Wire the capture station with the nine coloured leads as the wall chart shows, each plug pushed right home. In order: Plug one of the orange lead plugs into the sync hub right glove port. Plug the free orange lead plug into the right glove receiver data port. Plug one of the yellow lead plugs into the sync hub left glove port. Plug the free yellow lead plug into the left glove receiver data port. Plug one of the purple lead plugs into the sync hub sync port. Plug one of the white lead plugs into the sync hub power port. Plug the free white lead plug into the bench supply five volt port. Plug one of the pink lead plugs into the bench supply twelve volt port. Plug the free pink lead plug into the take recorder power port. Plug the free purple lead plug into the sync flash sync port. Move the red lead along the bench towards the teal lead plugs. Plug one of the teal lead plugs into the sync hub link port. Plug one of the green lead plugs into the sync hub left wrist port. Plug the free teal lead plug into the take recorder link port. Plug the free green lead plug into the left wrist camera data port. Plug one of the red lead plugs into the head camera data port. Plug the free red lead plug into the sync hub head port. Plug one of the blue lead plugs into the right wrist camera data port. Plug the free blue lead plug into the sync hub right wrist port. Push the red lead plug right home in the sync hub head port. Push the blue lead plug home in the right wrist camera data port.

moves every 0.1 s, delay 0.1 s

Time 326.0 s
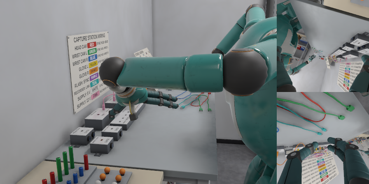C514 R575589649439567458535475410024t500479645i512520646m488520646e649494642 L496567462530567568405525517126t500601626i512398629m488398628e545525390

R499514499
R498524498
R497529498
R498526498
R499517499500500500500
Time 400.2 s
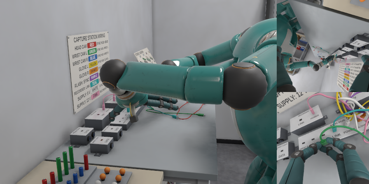C514 R488596582435574516547523585000t500489644i512515647m488497643e573553629 L496569462529567568405525516126t500601626i512398629m488398628e545532390

R478506504502505499500
R481507503502505499500
R486508502501504499500
R493507501
R498507501
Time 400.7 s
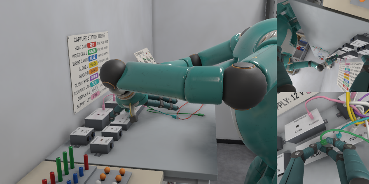C514 R478599583438575523554520581000t500489644i512515647m488497643e567555623 L496569462529567568405525517126t500601626i512398629m488398628e545532390

R500507500
R500506500
R500504500
R500504500t500511495i500482492m500497498
Rt500515493i500480491m500495497
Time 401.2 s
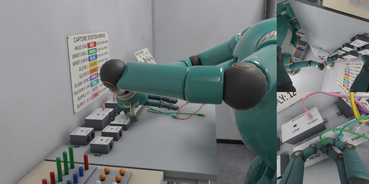C514 R478602583438575523554520582000t500489644i512515647m488497643e567556622 L496569462529567568405525517126t500601626i512398629m488398628e545532390

Rt500518492i500477490m500493496
Rt500520490i500476489m500491495
Rt500523488i500473487m500490494
R501503500t500527483i500469484m500487491
Rt500529482i500468483m500486491
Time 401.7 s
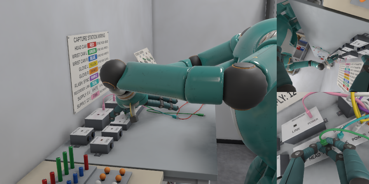C514 R478602583438575523554520582000t500490644i512515646m488495641e567556622 L496569462529567568405525516126t500601626i512398629m488398628e545532390

R501504501
R501506501i500467482
R501508501
R501510501
R501512501
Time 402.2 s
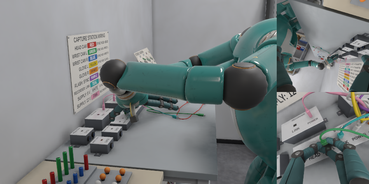C514 R478602583437574523554521582000t500490644i512515646m488493641e568556622 L496569462529567568405525517126t500601626i512398629m488398628e545532390

R501513501
R502515502
R502516502t500530480i500470485
R502517502
hold
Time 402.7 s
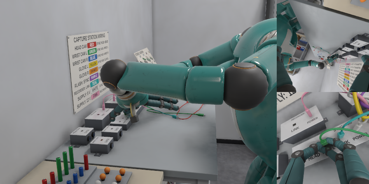C514 R478605583437574523554520582000t500491643i512515646m488493641e568558622 L496569462529567568405525516126t500601626i512398629m488398628e545532390

hold
hold
hold
R501504500t500516492i500484494m500493496
R500499499t500499500i500499500m500499500
R500499499t500499500i500501500m500501500
